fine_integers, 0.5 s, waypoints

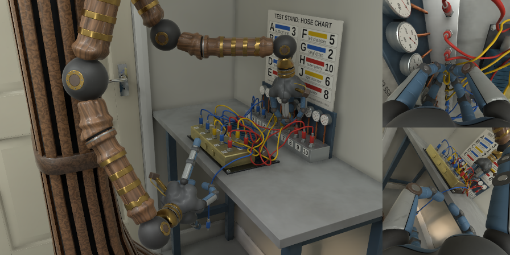R 229 -217 858, 74 67 -4, 67 -74 0, 22, tips 0 -21 163, 144 0 159, 0 21 163, -146 0 158. L 661 -74 940, 17 2 -99, -70 -70 -13, 8, tips 0 13 178, 14 -1 179, -1 -15 179, -14 2 179. Camera -202 -1204 1485, 35 86 -38, 92 -39 -3
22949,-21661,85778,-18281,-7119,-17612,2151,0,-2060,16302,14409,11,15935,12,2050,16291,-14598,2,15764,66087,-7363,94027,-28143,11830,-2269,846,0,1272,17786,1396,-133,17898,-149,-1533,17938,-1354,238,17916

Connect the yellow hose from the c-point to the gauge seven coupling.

22966,-21665,85769,-18285,-7111,-17604,2163,0,-2064,16294,14635,11,15740,12,2047,16284,-14601,2,15777,66115,-7308,93240,-28134,11827,-2315,0,0,-1544,15775,-2807,-42,14394,-44,2863,14439,2853,30,14405
